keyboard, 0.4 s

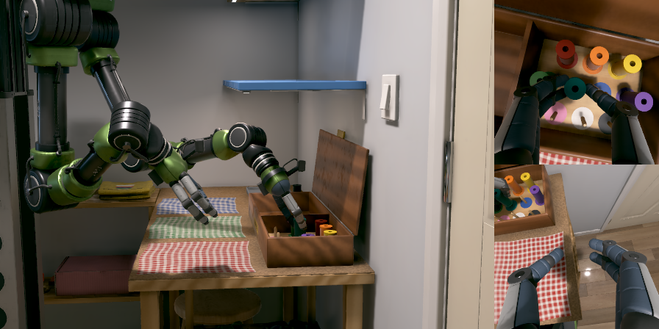R -82 265 1224, 61 79 0, 0 1 -100, 38, tips 0 -29 146, 12 27 146, -12 27 147. L 122 342 1446, 49 87 9, 19 0 -98, 21, tips 0 19 146, 12 -19 147, -12 -20 146. Base. Camera 410, 0 14 99, 100 1 0

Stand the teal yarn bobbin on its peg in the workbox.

L> z4 thumb 0 13 4 index 0 -11 3 middle 0 -10 3
